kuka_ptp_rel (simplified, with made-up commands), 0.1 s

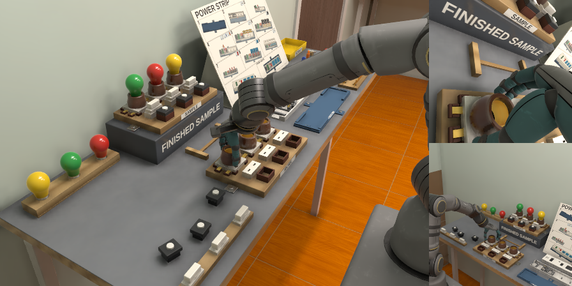R joints -30 10 -20 114 -41 40 81, 492 7 49, -1 1 -100, 74 -68 -1, 55, tips 12 5 104, 21 73 105, 5 73 105. Torso joints 411. Base. Camera 119 680 578, 44 -71 -54, -85 -53 0

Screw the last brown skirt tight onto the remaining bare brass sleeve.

PTP_REL {A1 2.37, A2 -0.72, A3 0.92, A4 0.96, A5 5.51, A6 -3.53, A7 -11.05}
GRIP(55.5)
